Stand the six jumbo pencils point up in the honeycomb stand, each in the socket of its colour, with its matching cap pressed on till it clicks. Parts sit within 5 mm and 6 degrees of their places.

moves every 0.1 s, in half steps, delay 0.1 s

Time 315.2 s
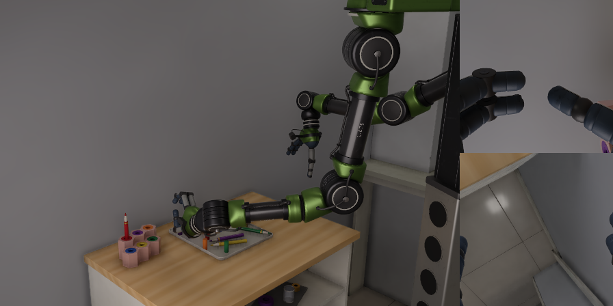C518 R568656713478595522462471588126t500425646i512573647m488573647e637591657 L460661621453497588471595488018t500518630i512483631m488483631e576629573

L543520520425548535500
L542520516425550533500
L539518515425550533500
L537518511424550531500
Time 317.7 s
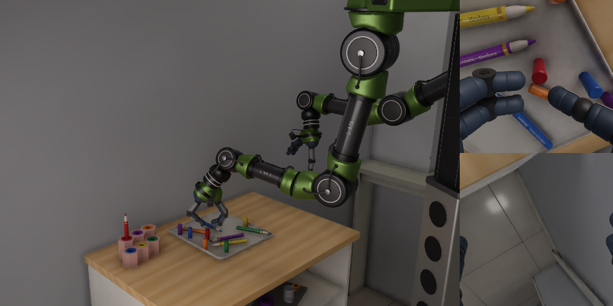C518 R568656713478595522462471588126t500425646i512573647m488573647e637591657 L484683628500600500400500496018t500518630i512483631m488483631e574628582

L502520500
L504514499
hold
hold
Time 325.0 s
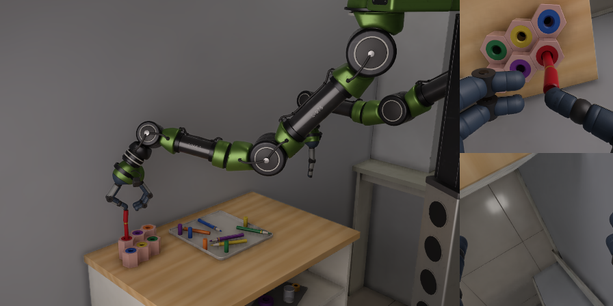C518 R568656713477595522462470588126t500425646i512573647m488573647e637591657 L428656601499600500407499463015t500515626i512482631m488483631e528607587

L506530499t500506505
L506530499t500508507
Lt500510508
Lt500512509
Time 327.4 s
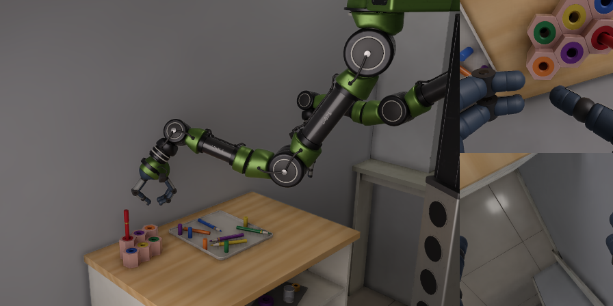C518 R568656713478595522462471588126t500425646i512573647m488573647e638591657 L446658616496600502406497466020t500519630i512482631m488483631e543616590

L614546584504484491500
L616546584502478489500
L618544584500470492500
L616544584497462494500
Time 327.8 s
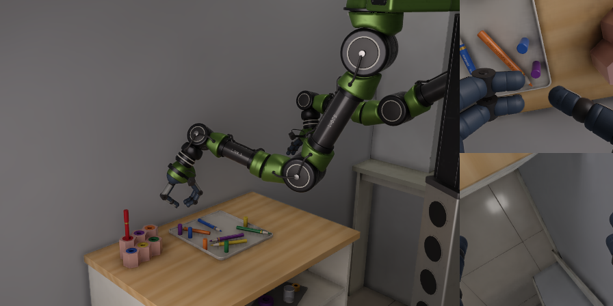C518 R568656713478595522462471588126t500425646i512573647m488573647e637591657 L465666631501600504410502456019t500519630i512482631m488483631e554621592

L610546577494458499500
L598546567492458501500
L570542546494468503500
L539534525496482503500
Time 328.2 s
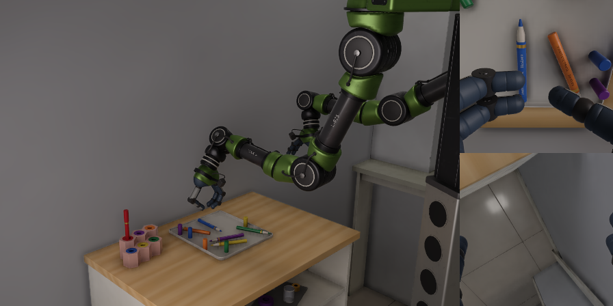C518 R568656713478595522462471588126t500425646i512573647m488573647e637591657 L484674645500600501424501436019t500519630i512482631m488483631e561623597

L516522507498492500500
hold
hold
hold
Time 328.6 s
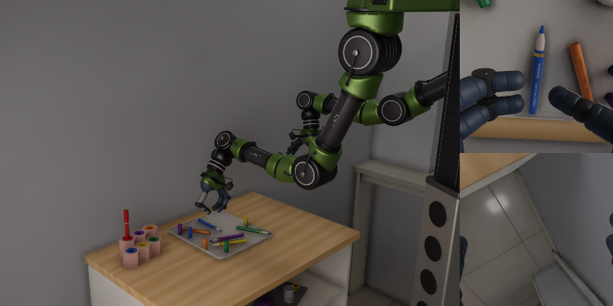C518 R568656713478595522462471588126t500425646i512573647m488573647e637591657 L487678647500600499427499431019t500519630i512482631m488483631e562622598

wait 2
L502512498502502500500
L502526498
L503544495502502500500
L504550497
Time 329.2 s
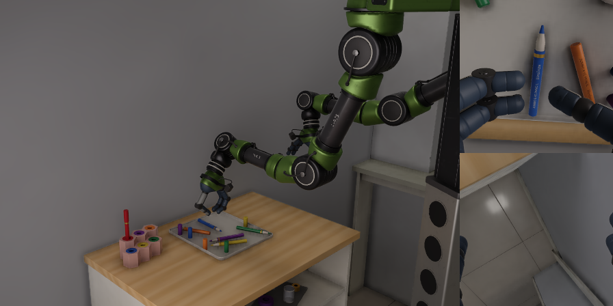C518 R568656713478595522462471588126t500425646i512573647m488573647e637591657 L487680647500600500427500432019t500519630i512482631m488483631e562622598

L504548497
L502542500
L502530500
L502522500
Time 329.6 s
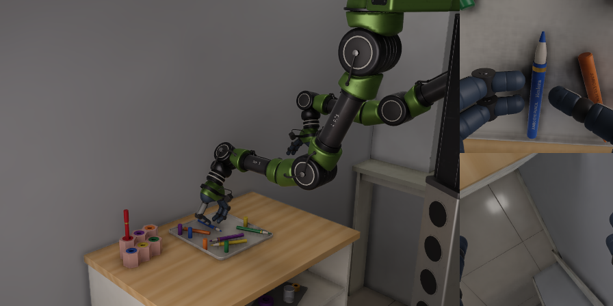C518 R568656713478595522462471588126t500425646i512573647m488573647e637591657 L487689646500600500426500432019t500519630i512482631m488483631e562622598

L502514500
L502508500
hold
L504502497
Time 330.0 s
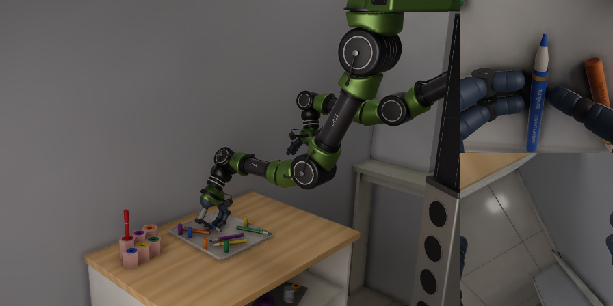C518 R568656713478595522462471588126t500425646i512573647m488573647e637591657 L487693646500600500426500432019t500519629i512482631m488483631e561622599

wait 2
Lt500496501i500505500m500505500
hold
L504502499t500496501i500505500m500505500
Lt500495501i500505500m500505500
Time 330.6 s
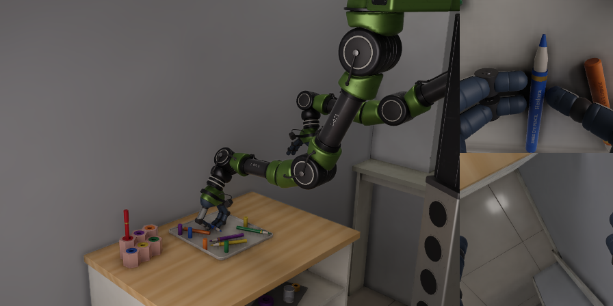C518 R568656713478595522462471588126t500425646i512573647m488573647e637591657 L487693646500600500426500432013t500516629i512485631m488486631e561622599

Li500505500m500505500
Lt500500499i500501499m500501499
Lt500498498i500502498m500502498
Lt500497497m500503497
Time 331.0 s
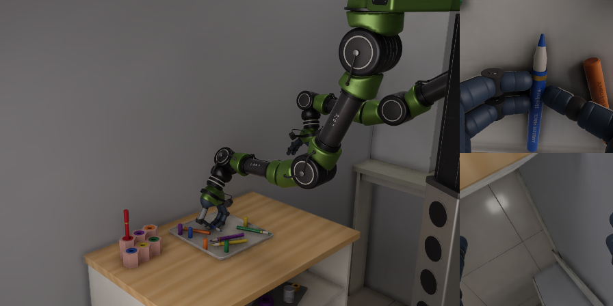C518 R568656713478595522462471588126t500425646i512573647m488573647e637591657 L487692646500600500426500432008t500513630i512488632m488489632e561622599

hold
Lt500497499i500502499m500502499
hold
hold
L502488498
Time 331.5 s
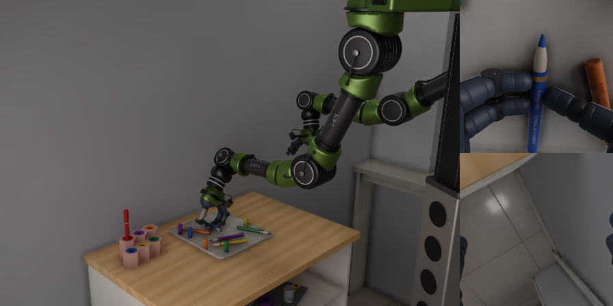C518 R568656713478595522462471588126t500425646i512573647m488573647e637591657 L487693647500600500426500432007t500513628i512488630m488489630e561622599

L501472496504498499500
L491448487516490501500
L481434477535480502500
L471436465553466502500
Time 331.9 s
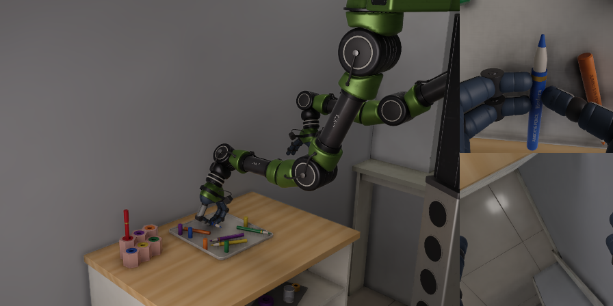C518 R568656714478595522462471588126t500425646i512573647m488573647e637591657 L486688646500600506429504430005t500512628i512489630m488490630e562623597

L464446458568456503500t500498499i500502499m500502499
L459454457574450504500t500499502i500502501m500502501
L465464464566458504500t500498502i500504501m500504501
L480476479539474503500t500497502
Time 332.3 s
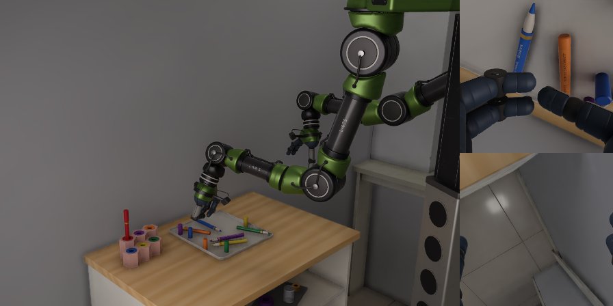C518 R568656713478595522462471588126t500425646i512573647m488573647e637591657 L478678639490588547450536421001t500510629i512492630m488492630e568627584

Lt500496500i500504500m500504500
Lt500499499i500501499m500501499
L504500499500500500500t500497498i500503499m500503499
Lt500497498i500503499m500503499
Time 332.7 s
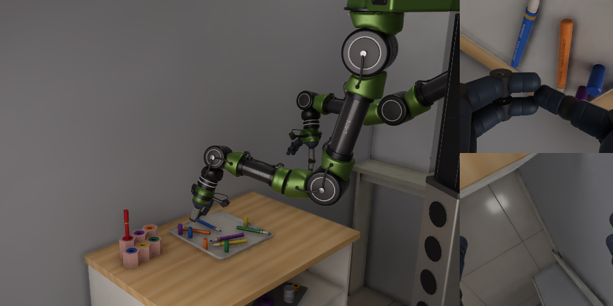C518 R568656713478595522462471588126t500425646i512573647m488573647e637591657 L477676639487584552454542422000t500507629i512495630m488495630e569627583

L504498497
hold
Lt500500501i500499500m500499500
Lt500504501i500496501m500496501
Lt500509501i500490501m500490501
Lt500512500i500488500m500487500
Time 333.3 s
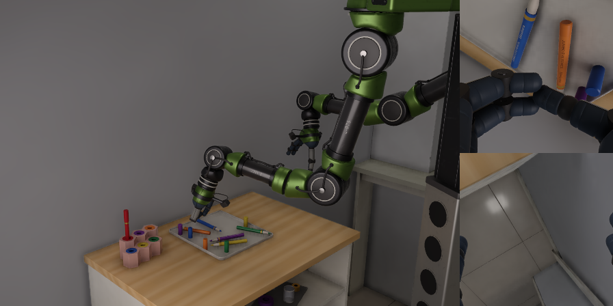C518 R568656713478595522462471588126t500425646i512573647m488573647e637591657 L477676638487584552454542422000t500507629i512495630m488495630e569627583

Li500490500
hold
Lt500502500
hold
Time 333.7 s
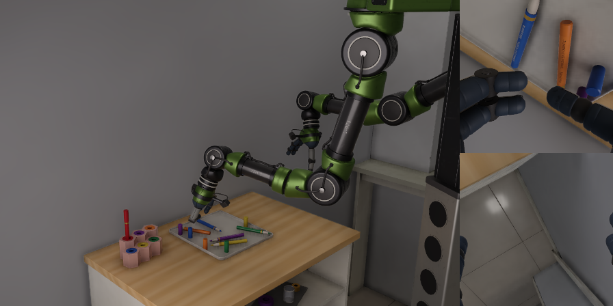C518 R568656713478595522462471588126t500425646i512573647m488573647e637591657 L477676638487584552454542422017t500518629i512484631m488483630e569627583

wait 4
L514496510492508501500
L526494521482518501500
L537492532460530502500
L539492535441540501500
